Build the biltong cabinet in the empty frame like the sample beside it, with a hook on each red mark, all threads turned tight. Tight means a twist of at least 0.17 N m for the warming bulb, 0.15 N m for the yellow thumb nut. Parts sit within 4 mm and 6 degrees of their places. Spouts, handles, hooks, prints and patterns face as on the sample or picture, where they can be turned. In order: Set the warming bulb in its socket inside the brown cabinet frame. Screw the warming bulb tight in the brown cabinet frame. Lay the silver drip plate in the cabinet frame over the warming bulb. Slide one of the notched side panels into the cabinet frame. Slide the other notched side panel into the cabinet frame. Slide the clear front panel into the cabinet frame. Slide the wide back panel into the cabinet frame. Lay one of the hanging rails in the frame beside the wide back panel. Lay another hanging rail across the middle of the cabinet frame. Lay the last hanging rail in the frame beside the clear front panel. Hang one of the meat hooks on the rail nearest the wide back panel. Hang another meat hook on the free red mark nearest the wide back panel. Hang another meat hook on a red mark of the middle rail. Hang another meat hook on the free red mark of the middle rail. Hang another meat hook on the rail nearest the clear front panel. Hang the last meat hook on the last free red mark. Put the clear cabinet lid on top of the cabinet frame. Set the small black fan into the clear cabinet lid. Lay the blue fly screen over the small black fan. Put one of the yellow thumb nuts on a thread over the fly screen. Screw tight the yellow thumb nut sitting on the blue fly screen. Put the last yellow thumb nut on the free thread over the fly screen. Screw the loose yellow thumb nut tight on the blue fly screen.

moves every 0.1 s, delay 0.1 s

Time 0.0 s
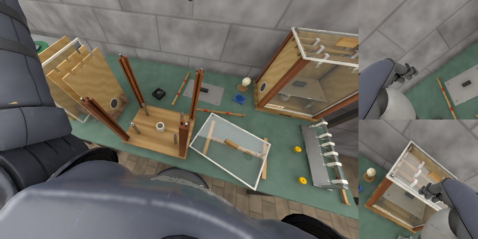C560 R614537314500600500530500595096t515488623i521606624m504606625r487607622l472604602e618502212 L507521349500600500470500405096t515512623i521394624m504394625r487393622l472396602e424503321 E517560

hold
E490499
E465496
E432492
E406488
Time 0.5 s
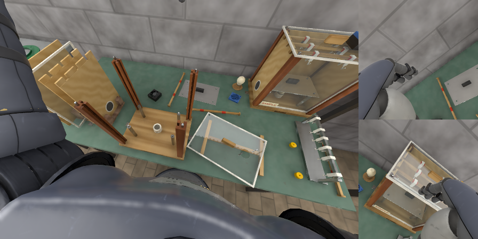C559 R608537323500600500523500597096t515488623i521606624m504606625r487607622l472604602e619502221 L498521349500600500477500403096t515512623i521394624m504394625r487393622l472396602e418503315 E513560

E396487
E407488
E437492
hold
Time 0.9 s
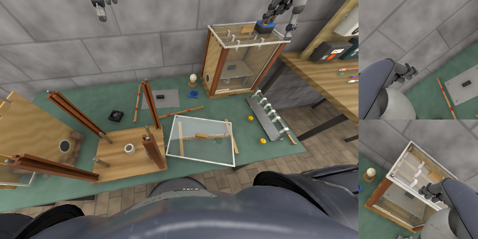C556 R563538359500600500482500598096t515488623i521606624m504606625r487607622l472604602e614503271 L452522339500600500518500402096t515512623i521394624m504394625r487393622l472396602e392504276 E489557

hold
hold
hold
hold
hold
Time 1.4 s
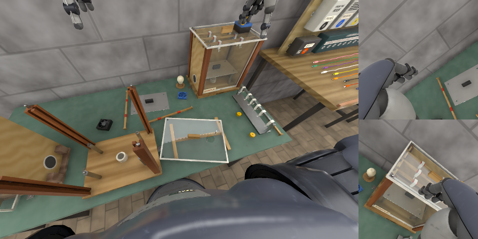C556 R554538364500600500475500597096t515488623i521606624m504606625r487607622l472604602e611503279 L444522336500600500526500403096t515512623i521394624m504394625r487393622l472396602e389504268 E485556

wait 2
Li501500500r500516501l500505502
Li502500500m501500500r500544493l502529507
Li502500500m502500500r502562465l506558491
Lr503548448l507558463
Lr502519457l505533455
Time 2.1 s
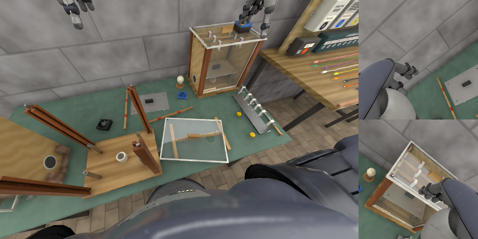C556 R554538364500600500475500597096t515488623i521606624m504606625r487607622l472604602e611503279 L444522336500600500526500403096t515512623i523395624m505394625r488439612l474428608e389504268 E485556

Lr501503481l501507467
Ll500499487
Lr500500498
R500496500e500496500 L500496500r500500496l500500498e500497500
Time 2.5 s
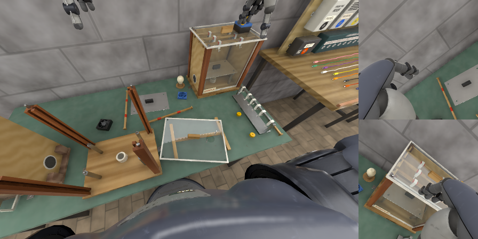C556 R554538364500600500475500597096t515488623i521606624m504606625r487607622l472604602e611503279 L444522336500600500526500403096t515512623i523394624m506394625r490460570l479461562e389504268 E485556

R500489500e500489500 L500489500r500500498l500500499e500489500
R500481500e500482500 L500481500r500500498e500482500
R500475499e499478500 L500476499e501478500
R500473499e499477500 L500473499e502477500
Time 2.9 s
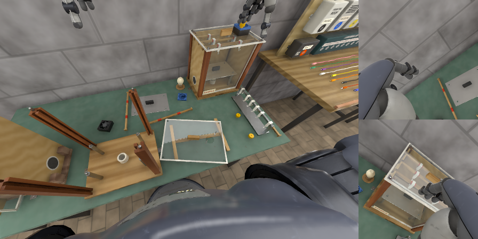C556 R554537364500600500475500597096t515488623i521606624m504606625r487607622l472604602e611503279 L444522336500600500526500403096t515512623i523394624m506394625r490460568l478461560e389503268 E485556

R500476500e499478500 L500476500r500500499e501478500
R500480500e500479500 L500480500e500479500
R500481500e500479500 L500481500e500480500
R500482500e501480500 L500482500e499480500
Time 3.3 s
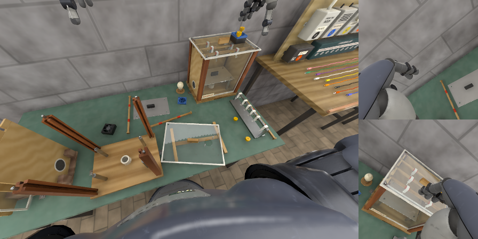C556 R554536364500600500475500597096t515488623i521606624m504606625r487607622l472604602e610502279 L444520336500600500526500403096t515512623i523394624m506394625r490460566l478461560e389503268 E485556

R500487500e502483501 L500487500e498483500
hold
hold
hold
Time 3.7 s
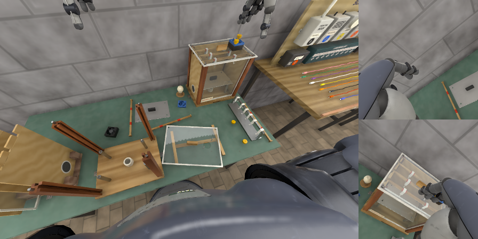C556 R554538364500600500475500597096t515488623i521606624m504606625r487607622l472604602e611503280 L444522336500600500525500403096t515512623i523394624m506394625r490460566l478461560e389504269 E485556

hold
hold
B500500499
L500499499 B500500494
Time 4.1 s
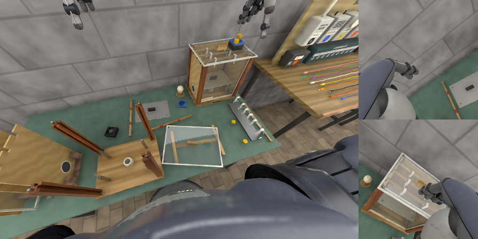C556 R554538364500600500475500597096t515488623i521606624m504606625r487607622l472604602e611503279 L444522336500600500526500403096t515512623i523394624m506394625r490460566l478461560e389504268 E485556

B500500485
B500500475
R502500499 L502500500 B500500465
B500500457
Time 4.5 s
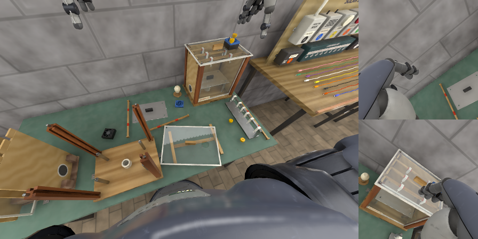C556 R554538364500600500475500597096t515488623i521606624m504606625r487607622l472604602e611503279 L444522336501600500526500403096t515512623i523394624m506394625r490460566l478461560e389504268 E485556

B500500449
L501499500 B500500442
B500500436
R501499500 L501500500 B500500430
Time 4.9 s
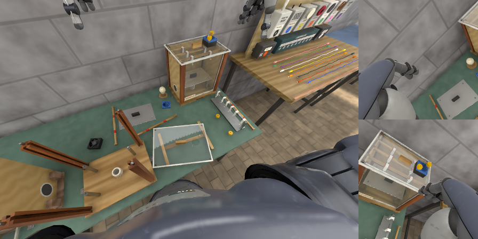C556 R554538364500600500475500597096t515488623i521606624m504606625r487607622l472604602e611503279 L445522336500600500526500403096t515512623i523394624m506394625r490460566l478461560e389504268 E485556

L501500500 B500500426
R501500499 B500500422
R501500499 B500500420
B500500418
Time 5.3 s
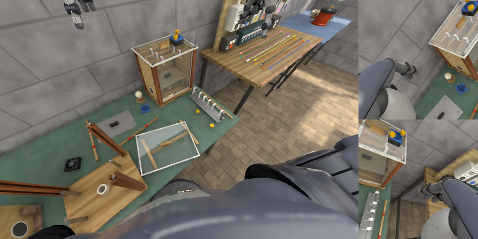C556 R554538364500600500475500597096t515488623i521606624m504606625r487607622l472604602e611503279 L445522336500600500526500403096t515512623i523394624m506394625r490460566l478461560e389504268 E485556

B500500417
B500500418
B500500421
B500500424
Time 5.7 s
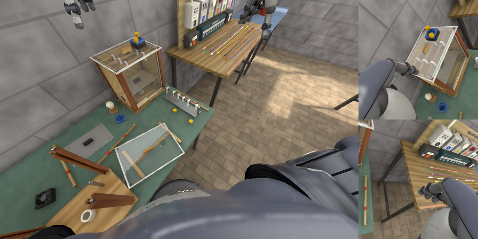C556 R554538364500600500475500597096t515488623i521606624m504606625r487607622l472604602e611503279 L445522336500600500526500403096t515512623i523394624m506394625r490460566l478461560e389504268 E485556

B500500428
B500500433
B500500440
B500500447
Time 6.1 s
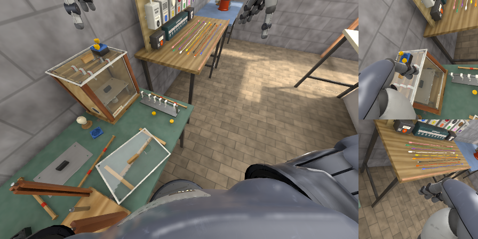C556 R554538364500600500475500597096t515488623i521606624m504606625r487607622l472604602e611503279 L445522336500600500526500403096t515512623i523394624m506394625r490460566l478461560e389504269 E485556

R498500500 B500500454
B500500462
B500500472
L498500499 B500500481
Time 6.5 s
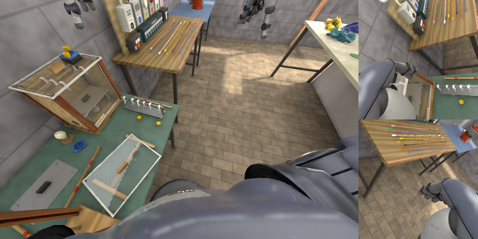C556 R554538364500600500475500597096t515488623i521606624m504606625r487607622l472604602e611503279 L445522336500600500526500403096t515512623i523394624m506394625r490460566l478461560e389504269 E485556

B500500490
R498499500
hold
hold
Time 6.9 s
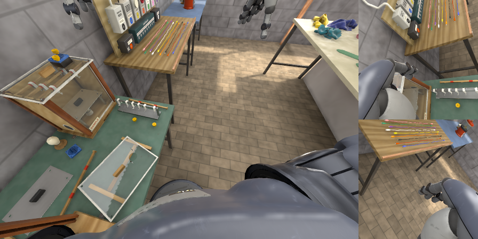C556 R554538364500600500475500597096t515488623i521606624m504606625r487607622l472604602e611503279 L444522336500600500526500403096t515512623i523394624m506394625r490460566l478461560e389504268 E485556

hold
hold
L494505499t500495501i501508501m500505500
L485511497499501500500t500488501m500512500
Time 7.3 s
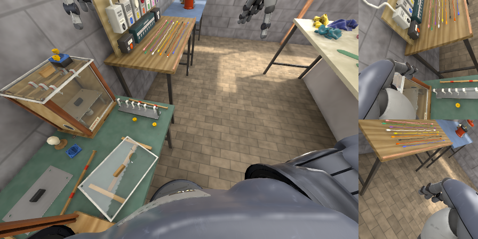C556 R554538364500600500475500597096t515488623i521606624m504606625r487607622l472604602e611503279 L444522336500600500525500403096t515512623i523395624m506394625r490460566l478461560e389504268 E485556

L475516494498502500500t500492501i500507501m500512500
L467519492498503499500t500494500i500505500m500505500
L459522491497504499500t500496500i500503500m500501500
L454523489496504499500t500483501i500508501m500507500r500500498l500499498e471524474
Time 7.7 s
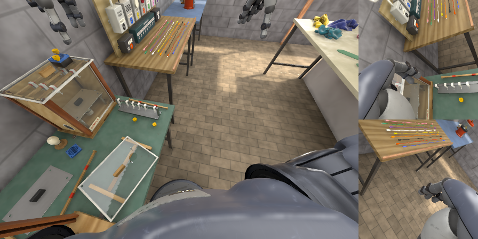C556 R554538364500600500475500597096t515488623i521606624m504606625r487607622l472604602e611503279 L433530333501600498522498403082t515502624i524405626m506405625r490460566l478461560e381510264 E485556

L453523488495505499500t500496500i500501500m500502500r500500499l501500500
L453521487495506499500t500502500r500500501
L452520487495506499500r500500501l500500501
L452520488494506500500
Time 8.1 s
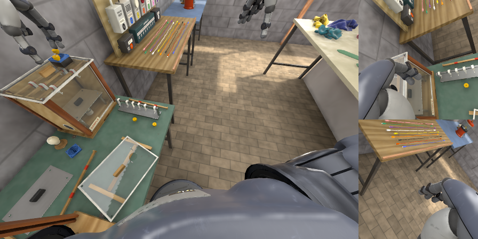C556 R554538364500600500475500597096t515488623i521606624m504606625r487607622l472604602e611503279 L412539328502600491514490401074t515496625i524407626m506408625r490460566l479461559e369521253 E485556

L452521488494506500500e486519475
L452521488494507500500e489516477
L453522487494507500500e491516478
L454523487494507500500
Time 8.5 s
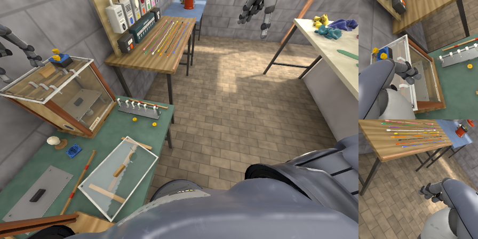C556 R554538364500600500475500597096t515488623i521606624m504606625r487607622l472604602e611503279 L391548322501598482504482402077t515499625i524407626m506407625r490460566l478461560e363530242 E485556

L454524488494506500500
L454525489494506500500
L456527488494507500500
L457529488495507501500
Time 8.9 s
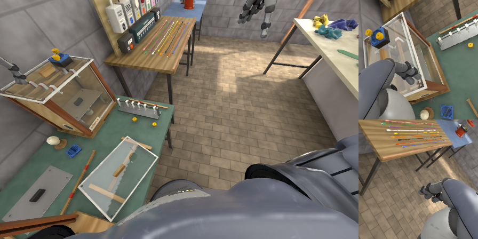C556 R554537364500600500475500597096t515488623i521606624m504606625r487607622l472604602e611503279 L371559317499596473495473404077t515499625i524407626m506407625r490460566l478461560e360536235 E485556

L458531488495506501500
L459532488495505501500
L461534490495505501500e499506494
L463537491496505501500
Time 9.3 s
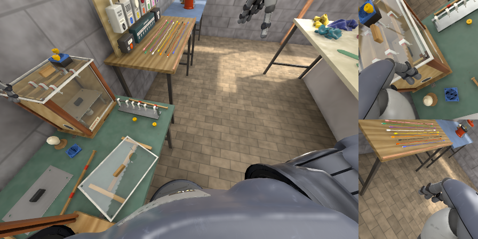C556 R554537364500600500475500597096t515488623i521606624m504606625r487607622l472604602e611503279 L353573311496594466487465407077t515499625i524407626m506407625r490460566l478461560e359542232 E485556

L466540494497504501500
L469543497498503501500
L474546501499502501500
L478548505
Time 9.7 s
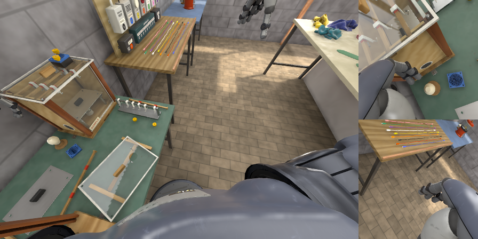C556 R554538364500600500475500597096t515488623i521606624m504606625r487607622l472604602e611503279 L339591309493592462482461410077t515499625i524407626m506407625r490460566l478461560e358545232 E485556

L484550509
L490551513e502511518
L493551515e503511521
L495549515
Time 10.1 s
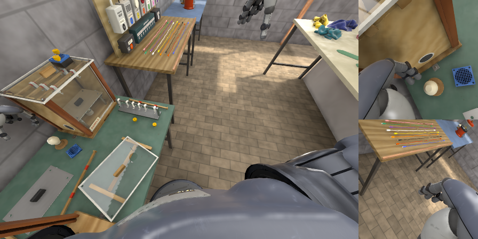C556 R554538364500600500475500597096t515488623i521606624m504606625r487607622l472604602e611503279 L332613313493592461482461410077t515499625i524407626m506407625r490460566l478461560e359551238 E485556

L496544513
L497537510
L498527506
L500518503
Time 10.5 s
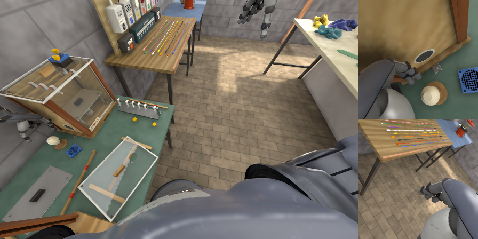C556 R554538364500600500475500597096t515488623i521606624m504606625r487607622l472604602e611503279 L331630318493592461482461410077t515499625i524407626m506407625r490460566l478461560e361557247 E485556

L500508501
L500502500
hold
hold
L498507500t500496500i500504500m500505500
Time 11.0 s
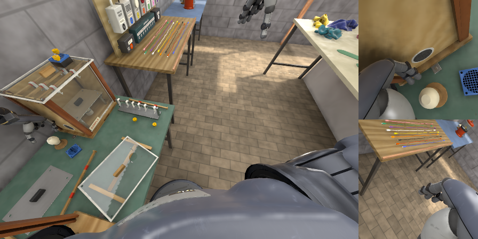C556 R554538364500600500475500597096t515488623i521606624m504606625r487607622l472604602e611503279 L330634319493592462482461410077t515499625i524407626m506407625r490460566l478461560e362559249 E485556

L495514500
L496519500i500504500m500505500
L497520500t500497500i500504500m500505500
L499519500t500497500i500504500m500505500
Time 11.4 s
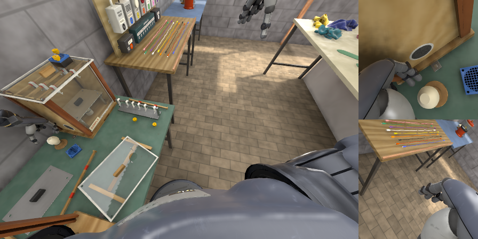C556 R554538364500600500475500597096t515488623i521606624m504606625r487607622l472604602e611503279 L329639319493592462482461410069t515495625i524411626m506412625r490460566l478461560e363562251 E485556

L500517500t500497500i500504500m500505500
L501513500t500497500i500504500m501505500
L500510500t500496500i500505500m501505500
L499505500i500505500m500505500
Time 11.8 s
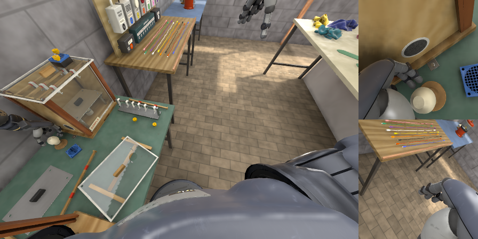C556 R554538364500600500475500597096t515488623i521606624m504606625r487607622l472604602e611503279 L329646319492592461482461410060t515492625i524416626m506418625r490460566l478461560e365566253 E485556

L500502500t500496500i500505500m500505500
Lt500496500i500505500m500505500
Lt500496500i500505500m500505500
Lt500496500i500505500m500505500
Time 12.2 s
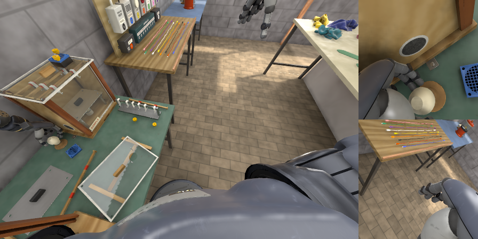C556 R554538364500600500475500597096t515488623i521606624m504606625r487607622l472604602e611503279 L329648319493592462482461410050t515488625i524422626m506424625r490460566l478461560e365567254 E485556

Lt500496500i500506500m500505500
Lt500495500i500506500m500505500
Lt500495500i500506500m500505500
Lt500500499i500506500m500500499
